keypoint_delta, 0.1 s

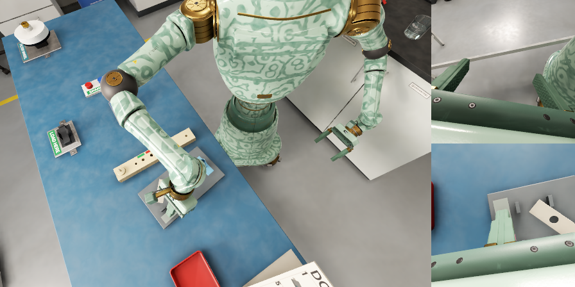R -160 695 108, -36 87 -33, -68 0 73, 0. L 470 903 412, -74 52 -41, -28 32 91, 110. Base. Camera 1570, -3 90 44, 100 3 0

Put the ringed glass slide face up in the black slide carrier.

R480505481499499499499499499 L500500499 B500500500
